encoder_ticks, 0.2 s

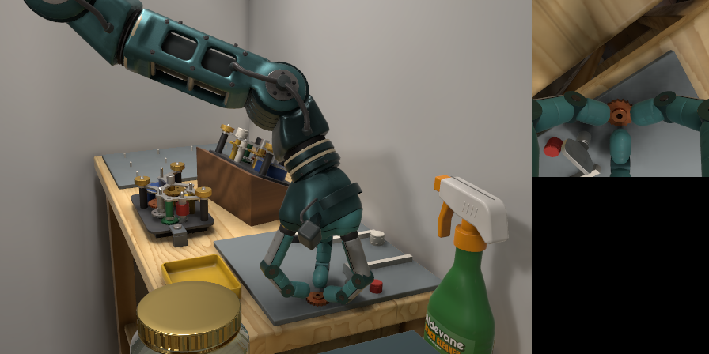R joints 4 23 46 -37 -42 -119, 527 -74 15, 0 1 -100, -73 68 0, 20, tips 0 -19 136, 16 9 136, -15 9 136. Torso joints 841. Base. Camera 458 -701 379, 1 95 -32, 100 -1 1
2093,2309,2567,1629,1573,696,20,0,-19,136,16,9,136,-15,9,136,841,0,0,2048

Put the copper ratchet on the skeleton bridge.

2092,2317,2538,1612,1590,719,19,0,-19,136,16,9,135,-15,9,136,841,0,0,2048
